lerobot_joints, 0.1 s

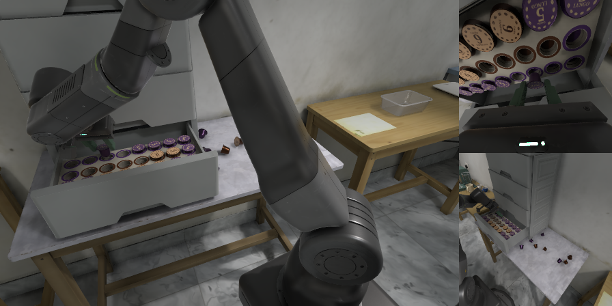R joints -48 38 83 -37 53 89, 563 320 155, 48 -18 -86, 34 94 -1, 36. Torso joints 324. Base. Camera -117 287 536, 74 -37 -57, -45 -89 -1
{"j1.pos": -47.9, "j2.pos": 38.5, "j3.pos": 82.6, "j4.pos": -37.0, "j5.pos": 52.9, "j6.pos": 89.2, "grip.pos": 33, "t1.pos": 324.4, "forward.pos": 0.0, "left.pos": 0.0, "turn_left.pos": 0.0}

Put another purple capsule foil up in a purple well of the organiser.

{"j1.pos": -47.7, "j2.pos": 39.1, "j3.pos": 83.7, "j4.pos": -38.2, "j5.pos": 51.1, "j6.pos": 91.4, "grip.pos": 32, "t1.pos": 324.4, "forward.pos": 0.0, "left.pos": 0.2, "turn_left.pos": 0.0}
